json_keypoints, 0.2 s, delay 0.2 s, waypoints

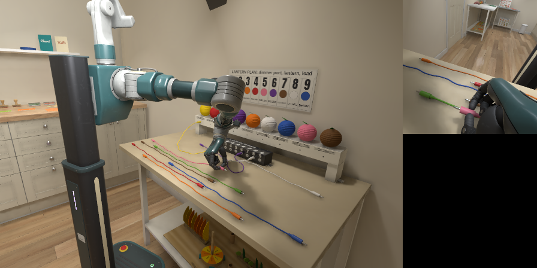R 221 -446 42, -15 -42 -89, -94 34 0, 0, tips 18 36 106, 18 58 107, 6 45 63, -10 41 56, -22 41 51. Base. Camera -526 -763 442, 84 47 -29, 49 -87 2
{"arm": {"points": [239.8, -395.5, 149.4, 230.8, -449.7, 42.2, 212.0, -442.9, 42.2], "thumb": [17.7, 36.4, 105.5], "index": [18.4, 58.0, 107.4], "middle": [6.5, 44.6, 63.0], "ring": [-10.0, 41.4, 56.4], "little": [-21.7, 41.2, 51.4]}, "base": [0.0, 0.0, 0.000]}

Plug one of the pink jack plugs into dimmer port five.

{"arm": {"points": [262.8, -385.4, 165.3, 264.5, -439.7, 57.8, 244.6, -437.7, 58.4], "thumb": [18.1, 43.6, 102.0], "index": [20.0, 49.5, 103.3], "middle": [6.4, 44.6, 62.9], "ring": [-10.4, 42.6, 55.7], "little": [-21.4, 41.3, 51.3]}, "base": [-0.3, 0.1, -0.001]}
